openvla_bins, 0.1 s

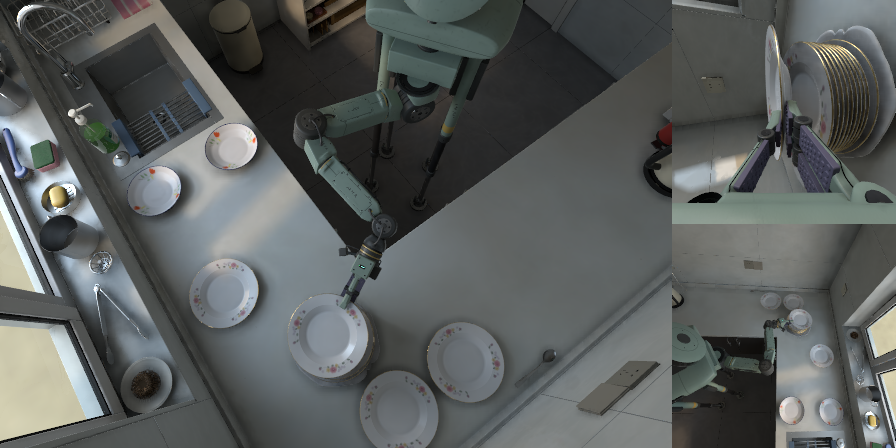R 26 224 1075, -45 89 9, 22 1 98, 4. Base. Camera 2053, -5 -32 -95

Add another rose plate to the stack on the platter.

129 129 128 128 128 127 0 128 128 128
